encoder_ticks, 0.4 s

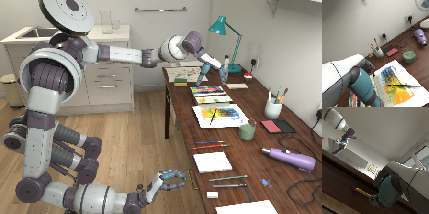R joints 16 21 12 98 14 43 13, 633 -441 44, 100 2 -4, 4 -1 100, 30, tips 21 33 153, 30 83 154, 6 83 154. L joints 108 20 -56 93 40 -98 53, 862 -14 318, 0 0 -100, -100 0 0, 119, tips 22 14 152, 30 -130 154, 6 -130 154. Torso joints 292. Camera 461 -1158 863, 9 85 -51, 99 -11 0
2229,2290,2179,3161,2205,2542,2193,30,21,33,153,30,83,154,6,83,154,3278,2274,1415,3106,2503,933,2653,119,22,14,152,30,-130,154,6,-130,154,292

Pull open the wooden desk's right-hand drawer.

2301,2293,2152,3098,2197,2537,2191,30,21,32,153,30,83,154,6,83,154,3278,2274,1415,3106,2503,933,2653,119,22,14,152,30,-130,154,6,-130,154,292
